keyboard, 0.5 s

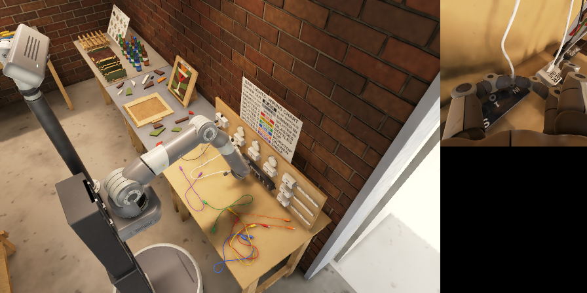R 115 1377 1111, 2 69 73, -45 -64 62, 6, tips 0 -17 157, 30 98 175, 0 12 160, -30 99 175. Base. Camera 2280, 0 74 67, 100 0 0

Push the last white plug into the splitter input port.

> d8 w6 x6
